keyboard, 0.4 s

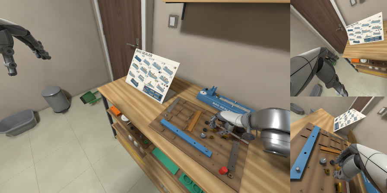R 364 498 331, 1 100 5, -41 -4 91, 23, tips 15 31 135, 26 70 135, 7 70 135, -11 43 71. L -374 156 357, 0 100 0, -6 0 -100, 104, tips 9 10 133, 25 -112 135, 6 -113 135, -11 -113 131. Base. Camera 570, 0 65 76, 100 0 0

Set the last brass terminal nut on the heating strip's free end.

R> a5 f7 s10 q4
